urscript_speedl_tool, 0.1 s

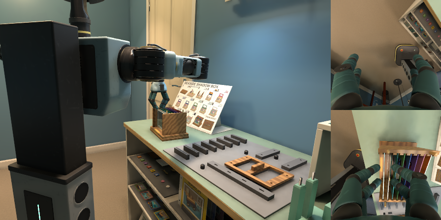R -32 227 1133, 1 100 0, 91 -1 42, 23, tips 19 -19 131, 19 20 131, -19 18 131, -19 -18 131. L -560 71 1184, 0 100 0, 94 0 -34, 112, tips 19 66 131, 19 -66 131, -19 -66 131, -19 66 131. Base. Camera 1203, 0 21 98, 100 -2 0

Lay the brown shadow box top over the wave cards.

speedl(in_tool([-0.181, 0.060, -0.041, 0.05, -0.05, -0.49]), a=5) # right
rq_move(202) # right
set_thumb([0.000, 0.000, 0.000]) # right
set_index([0.000, 0.000, 0.000]) # right
set_middle([0.000, 0.000, 0.000]) # right
set_ring([0.000, 0.000, 0.000]) # right
speedl(in_tool([0.000, 0.000, 0.000, 0.00, 0.00, 0.00]), a=5) # left
rq_move(0) # left
set_thumb([0.000, 0.000, 0.000]) # left
set_index([0.000, 0.000, 0.000]) # left
set_middle([0.000, 0.000, 0.000]) # left
set_ring([0.000, 0.000, 0.000]) # left
set_base([0.000, 0.000, 0.00])
